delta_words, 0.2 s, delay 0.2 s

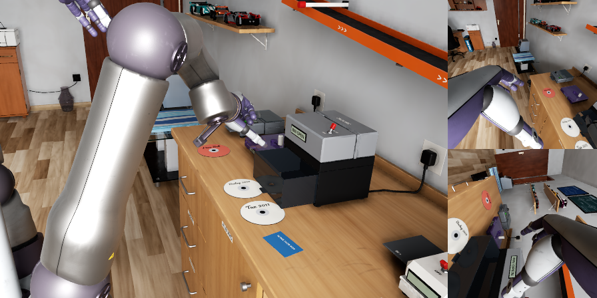R 78 332 931, 66 63 40, -30 -27 92, 71, tips 16 -13 135, 28 114 137, 5 36 98, -11 30 88. L -246 86 878, 53 82 21, 36 0 -93, 106, tips 17 12 136, 28 -115 137, 6 -116 138, -18 -116 134. Camera 559, 1 39 92, 100 -1 0

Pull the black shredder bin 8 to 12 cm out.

done
